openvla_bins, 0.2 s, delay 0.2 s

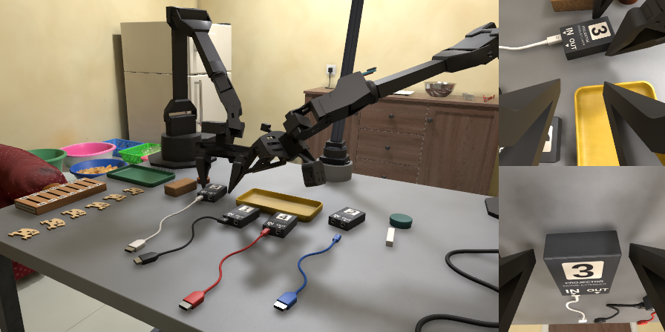R -80 50 938, -20 95 -23, 93 12 -34, 66. L 5 9 838, -64 56 52, 58 -9 81, 30. Camera 1122, 1 -96 -29

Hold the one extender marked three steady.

128 128 128 128 128 128 154 128 128 128 128 128 128 116
